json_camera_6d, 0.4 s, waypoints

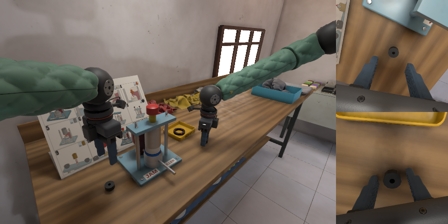R 166 126 753, -2 91 41, 42 -37 83, 50. L -178 127 487, -1 91 42, 79 26 -55, 50. Base. Camera 443, 2 -91 -42
{"right": {"position": [0.166, 0.126, 0.753], "rotation": [-0.908, -0.188, 0.374, 0.418, -0.368, 0.831], "gripper": 0.050}, "left": {"position": [-0.178, 0.127, 0.487], "rotation": [0.608, -0.323, 0.725, 0.794, 0.263, -0.548], "gripper": 0.050}, "base": [0.000, 0.000, 0.000]}

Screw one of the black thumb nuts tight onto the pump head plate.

{"right": {"position": [0.166, 0.125, 0.753], "rotation": [-0.908, -0.188, 0.374, 0.418, -0.367, 0.831], "gripper": 0.050}, "left": {"position": [-0.181, 0.202, 0.505], "rotation": [0.552, -0.342, 0.760, 0.833, 0.244, -0.496], "gripper": 0.050}, "base": [0.000, 0.000, 0.000]}
